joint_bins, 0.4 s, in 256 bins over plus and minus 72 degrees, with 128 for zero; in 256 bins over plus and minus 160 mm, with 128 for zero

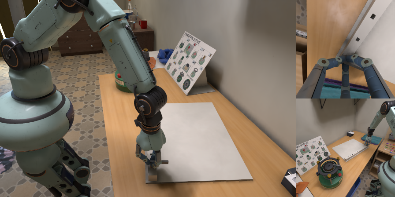R joints 43 47 98 6 32 -34, 375 -360 69, 0 0 -100, 97 -23 0, 3, tips 0 -9 145, 9 4 145, -10 5 145. Torso joints 314. Base. Camera 239 -846 644, 21 82 -53, 97 -26 -1

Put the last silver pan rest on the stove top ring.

128 126 128 128 129 128 10 128 126 130 130 130 131 126 129 130 128 128 128 128
